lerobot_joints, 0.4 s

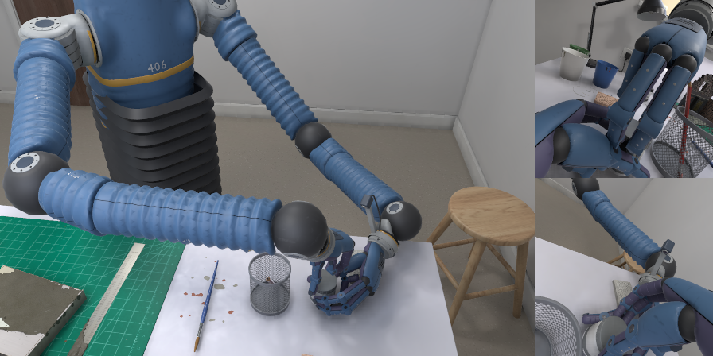R joints 90 24 -79 64 112 -74 -62, 897 -52 63, 0 0 -100, -14 99 0, 47, tips 14 10 145, 24 71 142, 5 72 142, -9 34 61. L joints 57 11 -30 64 95 -66 10, 884 -49 24, -47 -80 -37, -86 50 -1, 44, tips 14 -19 147, 24 -76 143, 6 -79 143, -10 -36 58. Torso joints 235. Camera 1272 -468 735, -63 48 -61, 61 79 -1
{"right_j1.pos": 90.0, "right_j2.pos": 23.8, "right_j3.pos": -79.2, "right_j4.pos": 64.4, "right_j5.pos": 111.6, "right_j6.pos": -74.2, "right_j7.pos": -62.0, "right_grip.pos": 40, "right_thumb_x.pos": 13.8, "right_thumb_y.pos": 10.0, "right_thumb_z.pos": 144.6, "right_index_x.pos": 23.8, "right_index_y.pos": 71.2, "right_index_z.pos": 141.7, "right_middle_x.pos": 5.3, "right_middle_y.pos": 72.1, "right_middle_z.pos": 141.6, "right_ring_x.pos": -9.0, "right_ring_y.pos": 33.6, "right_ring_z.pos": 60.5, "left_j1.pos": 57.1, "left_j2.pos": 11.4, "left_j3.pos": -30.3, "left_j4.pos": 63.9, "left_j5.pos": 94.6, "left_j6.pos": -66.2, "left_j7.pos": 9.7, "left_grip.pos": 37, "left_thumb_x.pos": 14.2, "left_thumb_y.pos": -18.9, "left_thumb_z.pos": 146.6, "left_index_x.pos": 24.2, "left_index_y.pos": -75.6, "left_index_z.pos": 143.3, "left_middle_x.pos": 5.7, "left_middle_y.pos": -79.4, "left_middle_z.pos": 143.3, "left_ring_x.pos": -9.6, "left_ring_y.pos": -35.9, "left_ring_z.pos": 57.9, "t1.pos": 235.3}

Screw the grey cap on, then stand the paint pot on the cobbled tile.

{"right_j1.pos": 90.2, "right_j2.pos": 27.0, "right_j3.pos": -81.0, "right_j4.pos": 70.8, "right_j5.pos": 105.8, "right_j6.pos": -64.0, "right_j7.pos": -44.3, "right_grip.pos": 27, "right_thumb_x.pos": 19.0, "right_thumb_y.pos": 54.3, "right_thumb_z.pos": 142.4, "right_index_x.pos": 21.2, "right_index_y.pos": 50.6, "right_index_z.pos": 135.0, "right_middle_x.pos": 5.2, "right_middle_y.pos": 52.4, "right_middle_z.pos": 134.6, "right_ring_x.pos": -9.1, "right_ring_y.pos": 36.3, "right_ring_z.pos": 57.8, "left_j1.pos": 57.2, "left_j2.pos": 11.4, "left_j3.pos": -30.4, "left_j4.pos": 63.9, "left_j5.pos": 94.4, "left_j6.pos": -66.2, "left_j7.pos": 9.9, "left_grip.pos": 25, "left_thumb_x.pos": 16.8, "left_thumb_y.pos": -57.8, "left_thumb_z.pos": 141.6, "left_index_x.pos": 20.6, "left_index_y.pos": -48.4, "left_index_z.pos": 134.3, "left_middle_x.pos": 5.8, "left_middle_y.pos": -52.5, "left_middle_z.pos": 133.5, "left_ring_x.pos": -9.7, "left_ring_y.pos": -36.0, "left_ring_z.pos": 57.8, "t1.pos": 235.1}
